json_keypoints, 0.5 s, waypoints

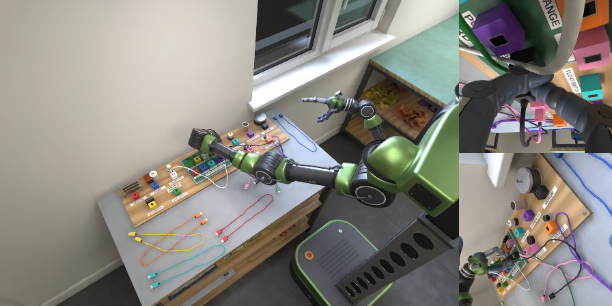R 562 -69 1025, 69 37 -62, -44 -46 -77, 126, tips 0 -75 145, 12 74 146, -12 74 146. L 704 359 867, -24 -44 -87, 87 -49 1, 0, tips 0 3 141, 12 6 142, -12 -20 149. Base. Camera -48 812 1995, 51 -33 -79, -56 -83 -2
{"right": {"points": [479.0, -114.3, 1098.9, 593.9, -35.5, 1080.8, 529.8, -103.3, 968.4], "thumb": [0.0, -75.3, 145.3], "index": [11.5, 73.8, 146.4], "middle": [-11.5, 74.1, 146.4]}, "left": {"points": [732.4, 411.4, 970.8, 712.5, 353.6, 867.0, 695.1, 363.4, 866.8], "thumb": [0.0, 2.7, 141.5], "index": [11.5, 6.1, 141.6], "middle": [-11.5, -19.9, 148.6]}, "base": [0.0, 0.0, 0.000]}

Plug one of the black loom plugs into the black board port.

{"right": {"points": [479.2, -114.2, 1099.0, 594.1, -35.4, 1080.9, 529.9, -103.1, 968.4], "thumb": [0.0, -75.1, 145.1], "index": [11.5, 73.8, 146.5], "middle": [-11.5, 73.6, 146.6]}, "left": {"points": [732.6, 400.0, 966.8, 712.4, 351.3, 858.5, 695.0, 361.0, 859.2], "thumb": [0.0, -26.0, 119.7], "index": [11.5, 24.3, 128.9], "middle": [-11.5, 19.1, 127.7]}, "base": [0.1, 0.0, 0.000]}
